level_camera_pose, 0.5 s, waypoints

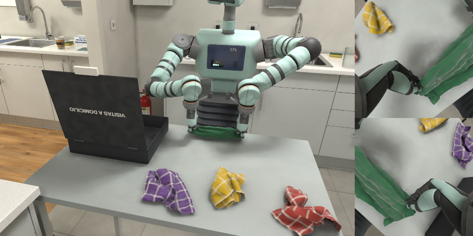R 76 547 1050, 12 80 59, -16 61 -78, 0, tips 12 32 105, 18 42 105, 4 41 106. L 271 546 1011, 13 79 59, 16 -61 78, 0, tips 13 -30 106, 19 -41 105, 4 -39 105. Base. Camera 598, 0 43 90, 100 -1 0
R519637513512580559484561422000t500500500i500500500m500500500 L568636503513579559516439578000t500500500i500500500m500500500 B500500500

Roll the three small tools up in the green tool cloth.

R519635511515567572486574434000t502520492i498487494m501494497 L567635501515567573513425565000t501479491i497512495m500505497
